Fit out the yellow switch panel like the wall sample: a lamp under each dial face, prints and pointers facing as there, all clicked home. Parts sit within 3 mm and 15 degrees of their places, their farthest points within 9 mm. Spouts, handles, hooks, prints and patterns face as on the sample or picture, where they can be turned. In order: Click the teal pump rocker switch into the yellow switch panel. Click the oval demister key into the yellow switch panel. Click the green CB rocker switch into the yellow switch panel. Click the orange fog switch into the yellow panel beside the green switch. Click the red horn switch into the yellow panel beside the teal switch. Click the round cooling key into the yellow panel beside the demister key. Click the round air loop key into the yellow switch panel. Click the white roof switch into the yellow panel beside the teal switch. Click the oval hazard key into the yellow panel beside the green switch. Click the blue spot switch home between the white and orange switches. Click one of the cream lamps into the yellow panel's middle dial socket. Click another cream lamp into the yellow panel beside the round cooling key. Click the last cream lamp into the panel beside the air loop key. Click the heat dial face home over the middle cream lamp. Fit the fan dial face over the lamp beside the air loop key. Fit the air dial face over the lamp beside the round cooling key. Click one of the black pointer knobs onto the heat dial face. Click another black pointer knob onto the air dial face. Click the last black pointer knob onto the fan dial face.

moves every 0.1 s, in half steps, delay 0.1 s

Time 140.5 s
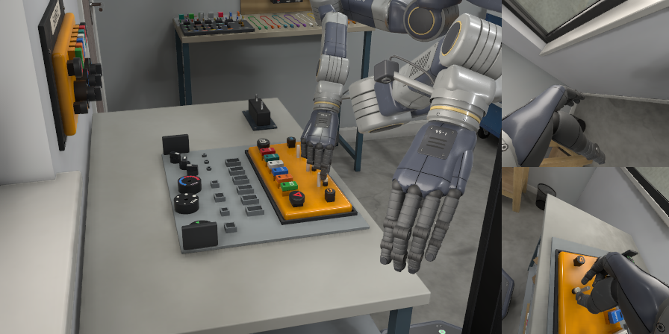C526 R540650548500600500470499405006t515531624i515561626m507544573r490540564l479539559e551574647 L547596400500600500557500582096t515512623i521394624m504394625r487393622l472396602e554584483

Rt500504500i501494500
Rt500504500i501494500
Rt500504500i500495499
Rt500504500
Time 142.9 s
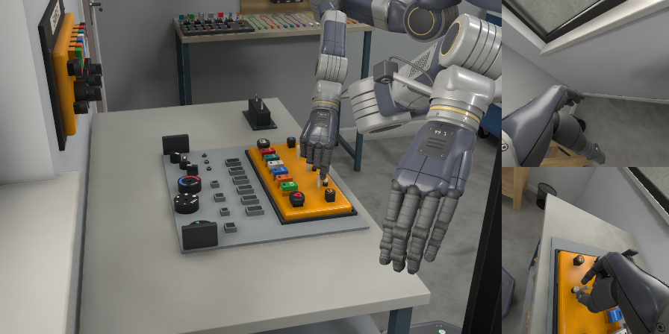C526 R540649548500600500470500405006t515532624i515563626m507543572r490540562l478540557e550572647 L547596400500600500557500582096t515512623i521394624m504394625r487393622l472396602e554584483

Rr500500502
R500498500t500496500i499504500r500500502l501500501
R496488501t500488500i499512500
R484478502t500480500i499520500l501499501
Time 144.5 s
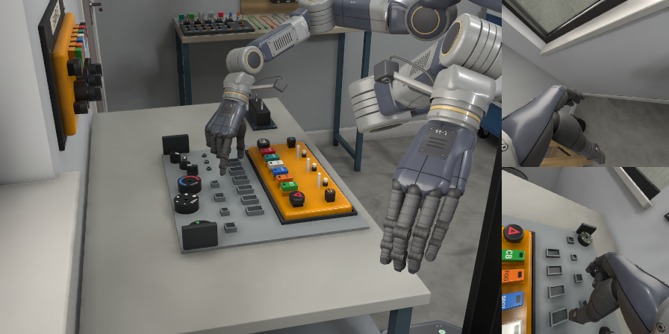C526 R483645553500600500458500409053t515501625i515593626m506544574r490540566l479539560e542578635 L547596400500600500557500582096t515512623i521394624m504394625r487393622l472396602e554584483

R410516509501506502500e472528434
R426530507500506503500e473532433
R455536506
R484532505501502502500
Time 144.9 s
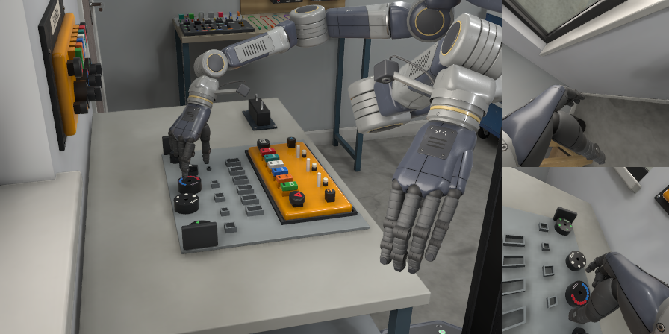C526 R463649554500600500454500411053t515501625i515593626m506544574r490540566l479539560e536583622 L547596400500600500557500582096t515512623i521394624m504394625r487393622l472396602e554584483

R498518504
hold
hold
hold
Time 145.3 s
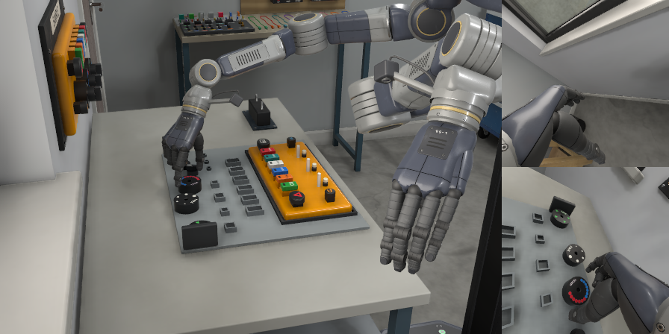C526 R461653555500600500453500412053t515501625i515593626m506544574r490540566l479539560e535586619 L547596400500600500557500582096t515512623i521394624m504394625r487393622l472396602e554584483

hold
hold
R503496500
hold
hold
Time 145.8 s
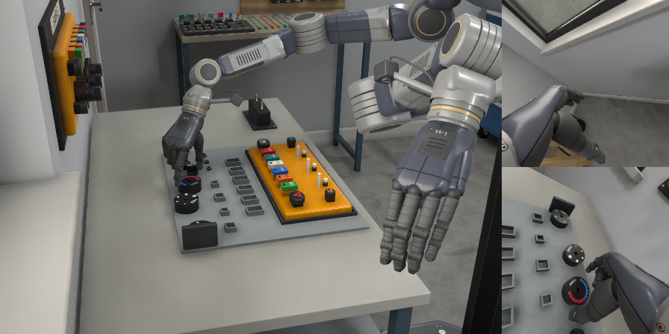C526 R461653555500600501453500412053t515501625i515593626m506544574r490540566l479539560e535586619 L547596400500600500557500582096t515512623i521394624m504394625r487393622l472396602e554584483

hold
R501510502t500504500i500496500
R501522502
R502526499t500504500i500496500
R503522500t500504500i500496500
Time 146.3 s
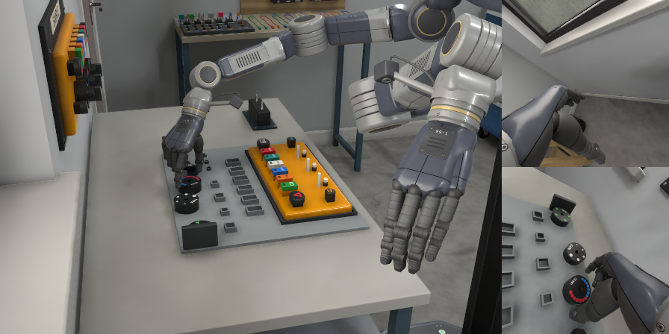C526 R461656555500600501453500412048t515503625i515590626m506544574r490540566l479539560e535588618 L547596400500600500557500582096t515512623i521394624m504394625r487393622l472396602e554584483

R503512500498500501500
Rt500504500i500496500
Rt500503500i500496500
Rt500503500i500496500
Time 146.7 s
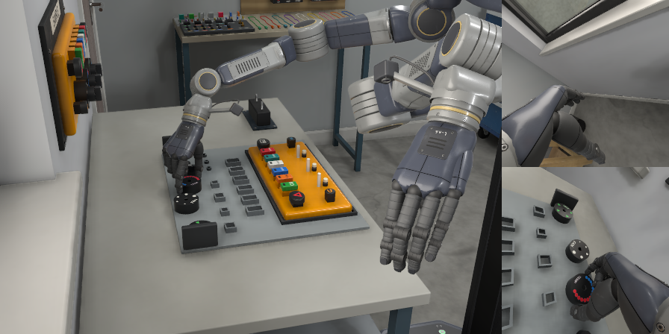C526 R460659555500600500453500412042t515507625i515586626m506544574r490540566l479539560e536590617 L547596400500600500557500582096t515512623i521394624m504394625r487393622l472396602e554584483

Rt500503500i500496500
Rt500503500i500496500
Rt500503500i500495500
R503496500t500503500i500499500
R503484500t501506499i501494499m501500499l500500499
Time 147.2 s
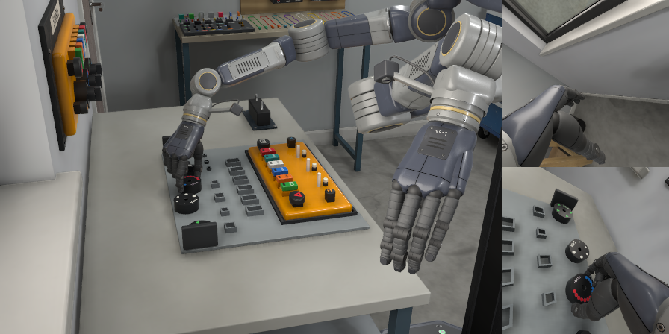C526 R460659555500600500453500412036t515511625i515580626m506544574r490540566l479539560e536590617 L547596400500600500557500582096t515512623i521394624m504394625r487393622l472396602e554584483

R507466502t501514499i501486498m501500497r500500497l500500497
R520444503500494500500t501519497i502479496l501500497e497466520
R536428506500486500500i502481497m500500497r500500497
R561432510500474500500t501522496i502479496m500500497r500500497l501501497
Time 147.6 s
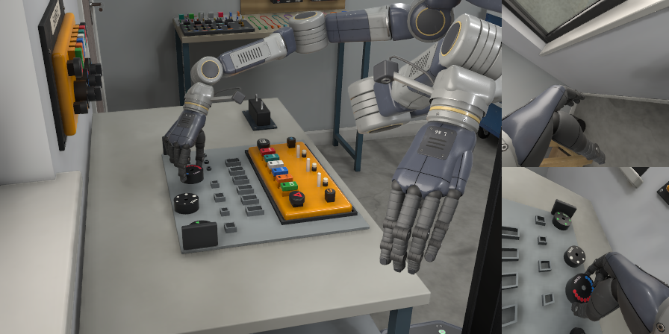C526 R463650555500600500456500410033t515513624i515578625m507544572r490540563l479539557e536586621 L547596400500600500557500582096t515512623i521394624m504394625r487393622l472396602e554584483

R582448514499466498500m500500497
R596468516499460498500m500500497r500500497l500500498e526490553
R602482517500456500500m500500497r500500497l500500498e529494550
R605492518502456499500e529504543
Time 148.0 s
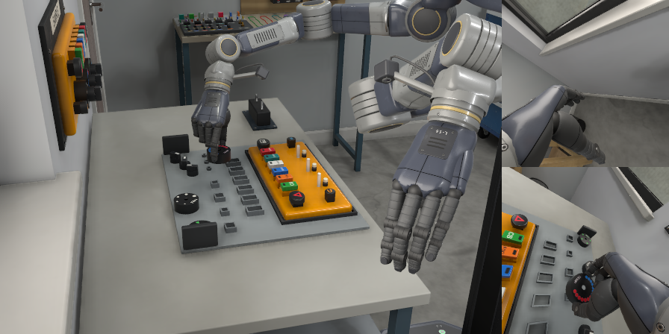C526 R481640558499600500482500402033t515513624i515578625m507544568r490540560l479539554e541581633 L547596400500600500557500582096t515512623i521394624m504394625r487393622l472396602e554584483

R605498518500456497500m500500497r500501498l500501498e527508537
R605500515499456498500e528508534
R605500515499456498500e527510530
R606500516500456500500m500501498r499501499l500501499e523506525
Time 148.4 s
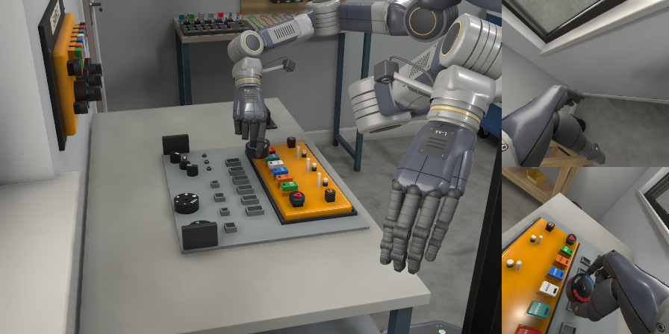C526 R504639562499600500515500401033t515513624i515578625m507544564r490541558l479540552e548581643 L547596400500600500557500582096t515512623i521394624m504394625r487393622l472396602e554584483

R605502518502456499500e526508526
R598502515500458497500e523508521
R587504513499462498500t501521497r500501499l500501499e516502515
R560512508500474500500e510510507
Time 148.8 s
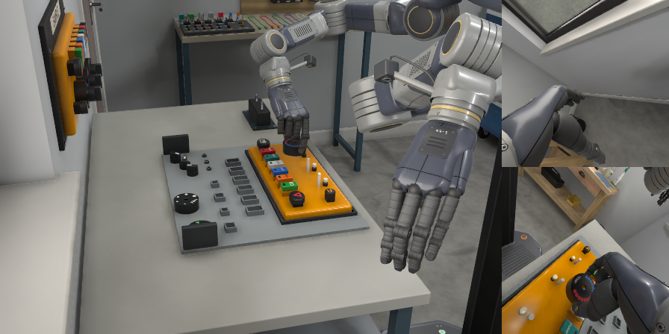C526 R526640566500600500546500411033t515513624i515578625m507545563r490542557l478541551e554582650 L547596400500600500557500582096t515512623i521394624m504394625r487393622l472396602e554584483

R531520505502488499500e503512500
R514524502500496497500
R504522499
R500518500
